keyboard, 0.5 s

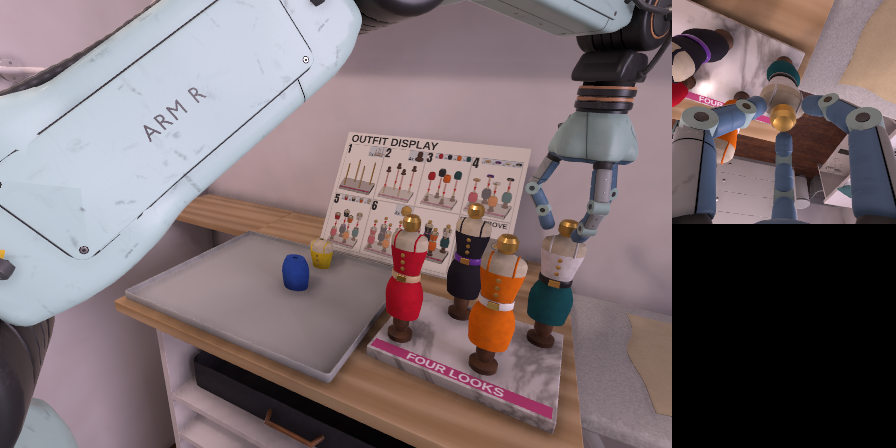R 327 174 480, 0 100 -1, 77 0 -64, 38, tips 0 -27 146, 24 14 147, -24 13 146. Base. Camera 385, 1 36 93, 100 -3 0

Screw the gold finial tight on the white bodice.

> a6 r23 s4 z18 thumb 0 -11 0 index 9 5 0 middle -9 5 0
